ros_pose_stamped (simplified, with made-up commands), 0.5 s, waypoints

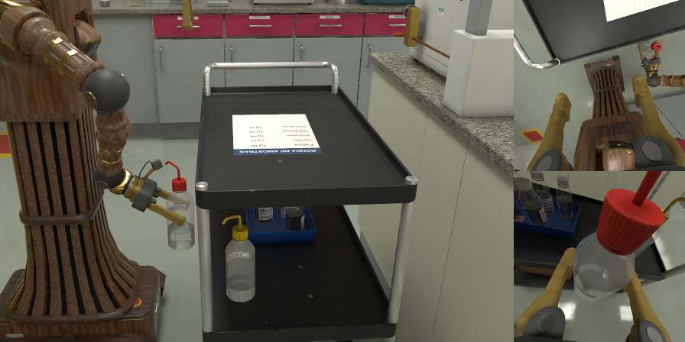R 403 -304 662, 86 -9 -49, -10 -99 0, 71. L 430 -24 1104, 0 0 -100, 0 -100 0, 100. Camera 508 -1514 1324, 7 91 -41, 100 -7 0
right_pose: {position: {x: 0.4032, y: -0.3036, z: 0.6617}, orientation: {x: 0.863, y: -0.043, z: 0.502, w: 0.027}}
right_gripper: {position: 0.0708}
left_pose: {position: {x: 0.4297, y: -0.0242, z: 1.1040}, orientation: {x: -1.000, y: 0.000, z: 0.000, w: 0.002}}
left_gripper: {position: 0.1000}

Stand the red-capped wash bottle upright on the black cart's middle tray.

right_pose: {position: {x: 0.5259, y: -0.3168, z: 0.6418}, orientation: {x: 0.865, y: -0.051, z: 0.498, w: 0.030}}
right_gripper: {position: 0.0676}
left_pose: {position: {x: 0.4296, y: -0.0242, z: 1.1041}, orientation: {x: -1.000, y: 0.000, z: 0.000, w: 0.002}}
